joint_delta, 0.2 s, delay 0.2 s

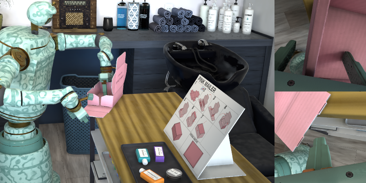R joints 50 76 -45 111 125 -68 -2, 481 -286 -4, 20 62 -76, 71 -63 -32, 0. L joints 106 32 -97 109 -122 90 48, 502 83 10, 12 -13 -98, -7 -99 12, 88. Torso joints 221. Base. Camera 996 -1985 741, -15 94 -32, 98 17 4

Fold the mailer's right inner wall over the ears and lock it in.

R574453466577382501835500 L498488484494487506503501 B500500499
